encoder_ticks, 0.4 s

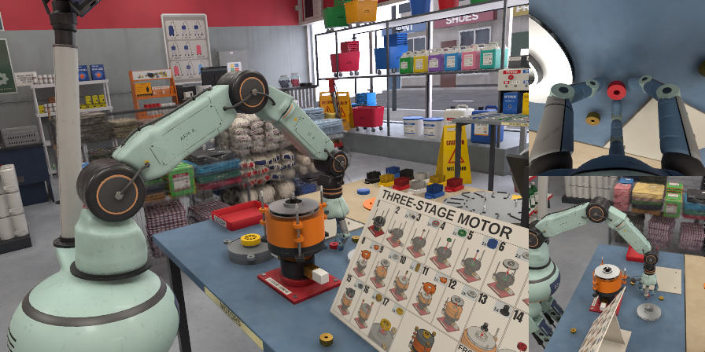R joints -1 49 78 0 45 -87, 579 11 817, 0 0 -100, 3 100 0, 38, tips 0 -27 146, 24 14 147, -23 13 146. Torso joints 273. Base. Camera -186 -898 1327, 50 83 -24, 85 -53 -8
2037,2611,2936,2049,2555,1056,38,0,-27,146,24,14,147,-23,13,146,273,0,0,2048

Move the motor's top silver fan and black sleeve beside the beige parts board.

2037,2547,2949,2049,2606,1090,88,0,-57,146,49,29,147,-49,29,146,273,0,0,2048
